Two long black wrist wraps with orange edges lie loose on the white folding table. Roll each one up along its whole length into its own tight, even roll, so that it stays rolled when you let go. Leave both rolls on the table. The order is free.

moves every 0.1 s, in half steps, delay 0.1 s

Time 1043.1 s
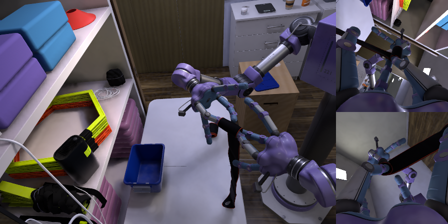C544 R532647393553522419574533558029t500475679i646500658m500524679r354500658 L540645374446521582417467454000t500509683i615500677m500490684r385500677

hold
hold
hold
hold
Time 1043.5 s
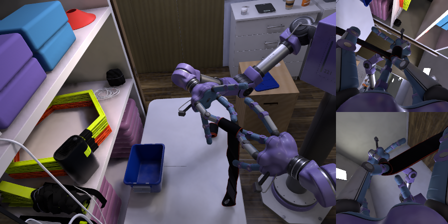C544 R532647393553522419574533558029t500475679i646500658m500524679r354500658 L540645374446521582417467454000t500509683i615500677m500490684r385500677

hold
hold
hold
hold
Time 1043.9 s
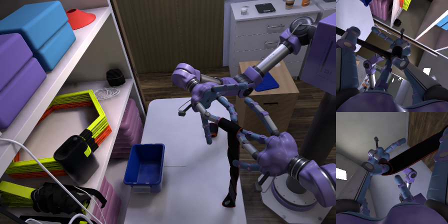C544 R532647393553522419574533558029t500475679i646500658m500524679r354500658 L540645374446521582417467454000t500509683i615500677m500490684r385500677

hold
hold
hold
hold
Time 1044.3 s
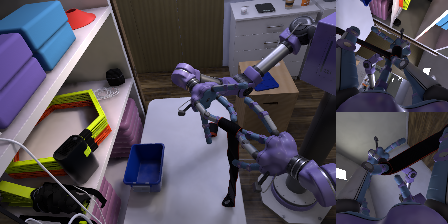C544 R532647393553522419574533558029t500475679i646500658m500524679r354500658 L540645374446521582417467454000t500509683i615500677m500490684r385500677

hold
hold
Rt500502500m500498500
R500498500t500505500m500494500
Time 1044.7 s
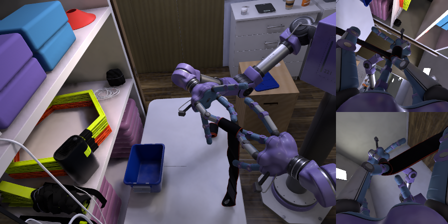C544 R532647393553522419574533558029t500476679i646500658m500524679r354500658 L540645374446521582417467454000t500509683i615500677m500490684r385500677

Rt500505500
R498496498t500505500m500494500
R494496496t500505500m500494500
R494496496t500505500m500494500
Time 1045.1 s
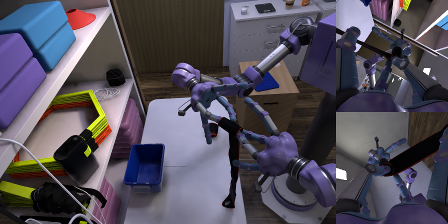C544 R531646392553522419574533558017t500481679i646500658m500518680r354500658 L540645374446521582417467454000t500509683i615500677m500490684r385500677

R494498496t500506500m500493499
R494498498t500506500m500493499
R494498498t500506499m500493499
R494498496t500506500m500494500
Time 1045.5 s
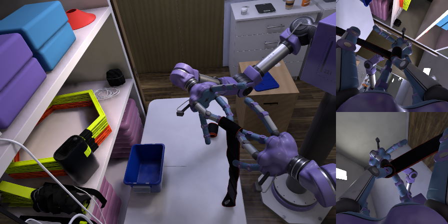C544 R530646392554522419574533558005t500487679i646500658m500512679r354500658 L540645374446521582417467454000t500509683i615500677m500490684r385500677

R494498496t500506499m500493501
R496498498t500507499m500492500
R496498500t500506497m500492496
R498498500t500510495i498500502m500485493r503500502
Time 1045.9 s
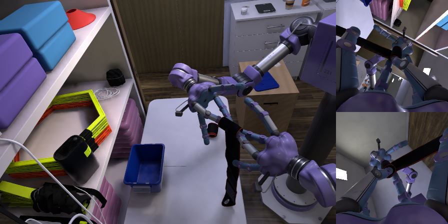C544 R529646391554522419574533558001t500490682i646500658m500510684r354500658 L540645374446521582417467454000t500509683i615500677m500490684r385500677

Rt500513493i493500506m500481491r507500506
Ri490500508r508500506
Ri491500507r508500506
Ri492500506r508500506
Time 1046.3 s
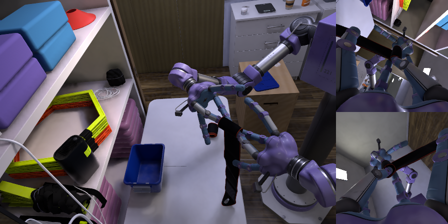C544 R529645391553522419574533558000t500489682i638500664m500509683r361500663 L540645374446521582417467454000t500509683i615500677m500490684r385500677

Ri492500506m500482491r508500505
Ri492500505r508500505
Ri492500505r508500505
Rr508500505
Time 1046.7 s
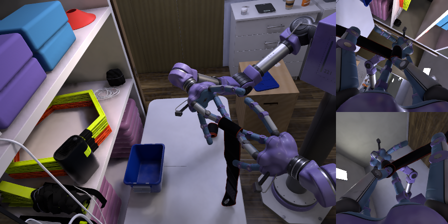C544 R529645391553522419574533558000t500488682i629500671m500508683r371500670 L540645374446521582417467454000t500509683i615500677m500490684r385500677

Ri494500503r508500505
Ri495500503r509500504
Ri495500502r507500503
Ri496500502r505500502
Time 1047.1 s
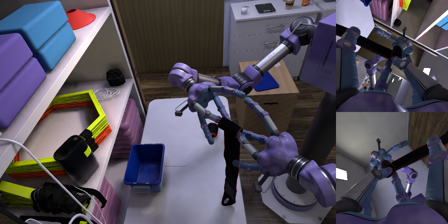C544 R529645391553522419574533558000t500488682i622500674m500508683r381500675 L540645374446521582417467454000t500509683i615500677m500490684r385500677

hold
Ri496500501
Ri497500501
Ri497500501
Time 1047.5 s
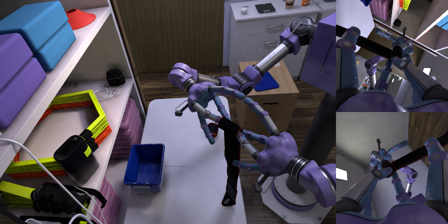C544 R529645391553522419574533558000t500488682i618500676m500508683r384500676 L540645374446521582417467454000t500509683i615500677m500490684r385500677

hold
hold
hold
hold
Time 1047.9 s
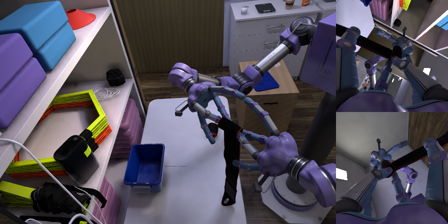C544 R529645391553522419574533558000t500488682i616500677m500508683r384500677 L540645374446521582417467454000t500509683i615500677m500490684r385500677

hold
hold
hold
hold
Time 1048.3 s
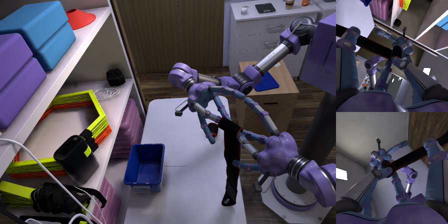C544 R529645391553522419574533558000t500488682i616500677m500508683r384500677 L540645374446521582417467454000t500509683i615500677m500490684r385500677

hold
hold
hold
hold
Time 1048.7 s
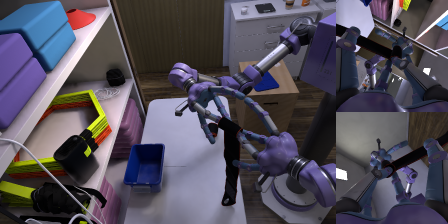C544 R529645391553522419574533558000t500488682i616500677m500508683r384500677 L540645374446521582417467454000t500509683i615500677m500490684r385500677

hold
hold
hold
hold
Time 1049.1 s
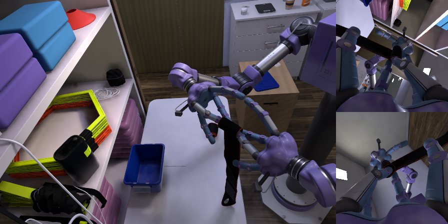C544 R529645391553522419574533558000t500488682i616500677m500508683r384500677 L540645374446521582417467454000t500509683i615500677m500490684r385500677

hold
hold
hold
hold
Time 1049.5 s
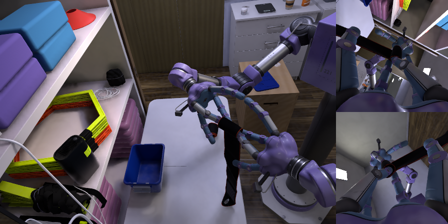C544 R529645391553522419574533558000t500488682i616500677m500508683r384500677 L540645374446521582417467454000t500509683i615500677m500490684r385500677

hold
hold
hold
R502496500511506483500 L500498502511496481500
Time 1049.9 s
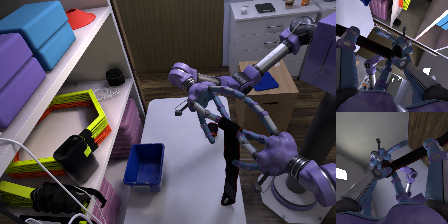C544 R529645391553522419574533558000t500488682i616500677m500508683r384500677 L540645374446521582417467454000t500509683i615500677m500490684r385500677

R502492500525510462500 L500494502523490460500
R502490500538516443500 L500488502536484443500
R502486498547520430500 L498488500545482430500
R500486496548520422500 L498488500552480424500
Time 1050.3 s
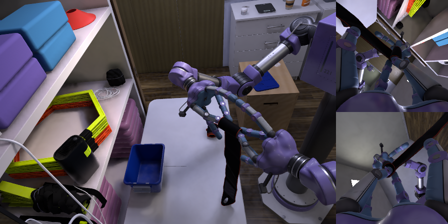C544 R529644391553522418584496554000t500488682i616500677m500508683r384500677 L540644374446522581417504444000t500509683i615500677m501490684r384500677

R496486496548520416500 L496488498556478421500
R494488494547520412500 L494490496562480423500
R492490495545518408500 L492492497568482422500
R489492493547516410500 L492496495566482421500
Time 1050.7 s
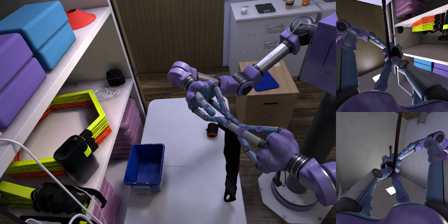C544 R528641390554517418567431529000t500488682i616500677m500508683r384500677 L539641374446518582447569450000t500509683i615500677m501490684r384500677

R489494493551516414500 L489496493560484419500
R489494491554514416500 L489496493556486419500
R489498491554514418500 L489498493554486418500
R487502493554514418500 L489502493554486418500
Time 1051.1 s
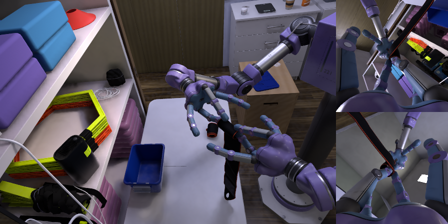C544 R526639389554514417511401491000t500489682i616500677m501508683r384500677 L536640373446514583504599486000t500509683i615500677m502490684r384500677

R487504493554514418500 L489504493554486418500
R487506493556514421500 L489504493552484418500
R491506493559516429500 L492504495544484418500
R494506494559516433500 L494506496538484419500
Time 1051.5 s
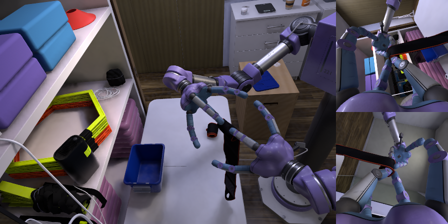C544 R523640387554515417454423456000t500489682i616500677m501508683r384500677 L534641371446516583560576525000t500509683i615500677m502490684r384500677

R494510496559518429500 L494508496540482419500
R494512498558520423500 L496510496546480418500
R496514500556522421500 L500512498552478418500
R498516500554522420500 L500512498554476418500
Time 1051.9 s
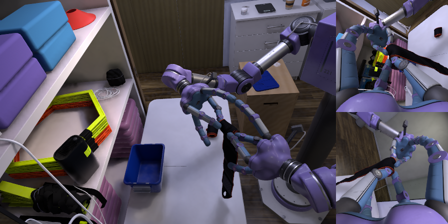C544 R522643386553522418420482443000t500489682i616500677m501508683r384500677 L533643370447523582585519550000t500509683i615500677m503490684r384500677

R500516502552522418500 L502514500556478419500
R502514504552520416500 L504514502558478421500
R506514506547520412500 L506514502562480421500
R509516507545518408500 L508512503566482423500
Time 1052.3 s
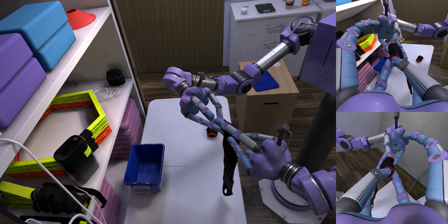C544 R522646387554520418423551462000t500489682i616500677m501508683r384500677 L534646370446521582565449556000t500509683i615500677m503490684r384500677

R509514507545516408500 L510512505564482423500
R509508507547516414500 L510508505560484423500
R511504507546512428500 L508504505549488430500
R509502507538508443500 L506502506538490443500
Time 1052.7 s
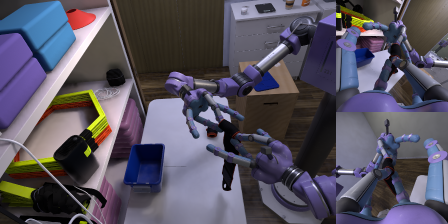C544 R524648388554513417470595496000t500489682i616500677m502508683r384500677 L536648371446514583516405526000t500509683i615500677m503490684r384500677

R506500504525506462500 L504500504525494462500
hold
L500500500502500496500
R500500500500500500500
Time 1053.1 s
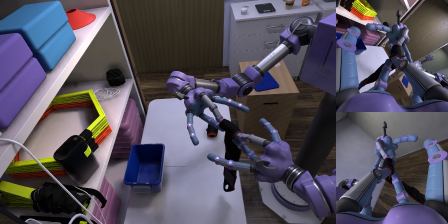C544 R525648389554514417492599511000t500489682i616500677m502508683r384500677 L537648372446514583493401512000t500509683i615500677m503490684r384500677

L500500502500500500500
hold
L500500500
hold
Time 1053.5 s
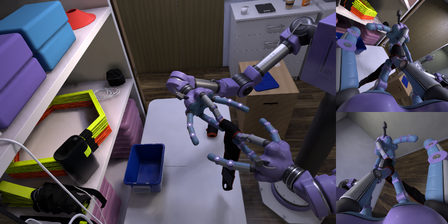C544 R525648389554514417492599511000t500489682i616500677m502508683r384500677 L537648372446514583492401512000t500509683i615500677m503490684r384500677

hold
hold
hold
hold
